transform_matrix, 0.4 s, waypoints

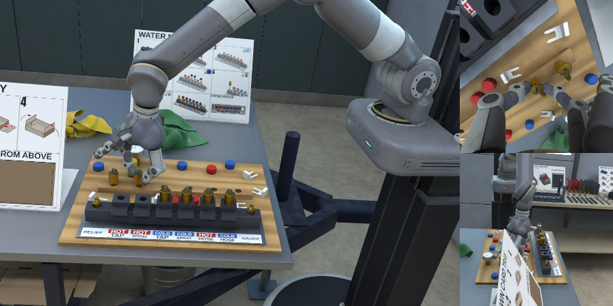R 715 -5 67, 8 -7 -99, 72 -68 11, 20, tips 0 -22 175, 30 119 162, 0 21 177, -30 119 162. Camera 699 988 707, -18 -85 -49, -98 15 10
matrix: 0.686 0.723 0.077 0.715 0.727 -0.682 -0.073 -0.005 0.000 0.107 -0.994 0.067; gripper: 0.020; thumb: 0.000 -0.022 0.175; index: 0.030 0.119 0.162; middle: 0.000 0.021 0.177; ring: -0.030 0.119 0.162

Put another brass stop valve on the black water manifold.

matrix: 0.688 0.721 0.079 0.714 0.726 -0.684 -0.070 0.008 0.003 0.105 -0.994 0.126; gripper: 0.005; thumb: 0.000 -0.011 0.172; index: 0.030 0.106 0.171; middle: 0.000 0.004 0.172; ring: -0.030 0.106 0.171
